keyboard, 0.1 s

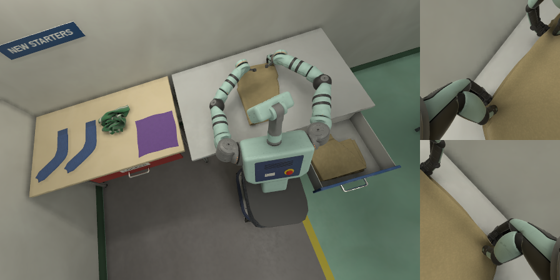R 251 1173 1010, -1 100 4, -20 -4 98, 3, tips 13 37 101, 17 52 104, 3 53 103. L 62 1172 971, 0 100 4, 10 4 -99, 1, tips 13 -38 101, 15 -50 104, 3 -51 104. Base. Camera 1986, -13 92 37, 99 14 0

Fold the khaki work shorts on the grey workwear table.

R> x3 middle 1 -1 0 L> x1 index 0 2 -1 middle 1 2 -1
